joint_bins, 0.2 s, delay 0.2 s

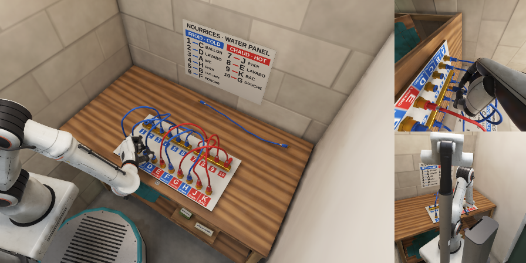R joints 72 24 131 -76 -79 -18, 427 -337 133, 76 -36 -54, 44 90 3, 2, tips 24 49 156, 26 80 158, 9 64 89, -14 61 80, -31 60 72. Torso joints 587. Base. Camera -137 -713 1124, 58 14 -80, 24 -97 0

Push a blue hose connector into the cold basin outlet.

128 130 127 130 128 125 0 128 128 128 128 128 128 128 128 128 128 128 128 128 128 128 128 128 128 128
